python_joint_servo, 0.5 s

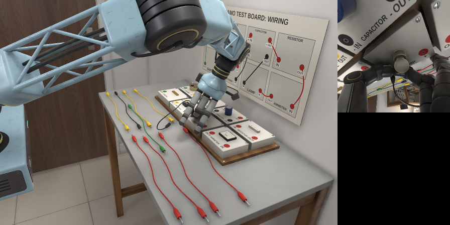R joints 34 65 61 83 144 -79 -15, 735 65 49, -36 21 -91, -69 -72 11, 0, tips 0 -11 154, 30 96 175, 0 5 156, -30 102 174. Torso joints 479. Camera 241 -652 503, 42 79 -46, 89 -46 0
arm.servo_j([0.586, 1.127, 1.073, 1.450, 2.512, -1.380, -0.262])
arm.gripper.move(0.000)
arm.move_thumb(0.000, -0.011, 0.154)
arm.move_index(0.030, 0.096, 0.175)
arm.move_middle(0.000, 0.005, 0.156)
arm.move_ring(-0.030, 0.102, 0.174)
torso.move(0.479)

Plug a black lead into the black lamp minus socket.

arm.servo_j([0.581, 1.139, 1.066, 1.462, 2.502, -1.359, -0.261])
arm.move_thumb(0.000, -0.006, 0.150)
arm.move_index(0.030, 0.098, 0.175)
arm.move_middle(0.000, -0.007, 0.147)
arm.move_ring(-0.030, 0.101, 0.174)
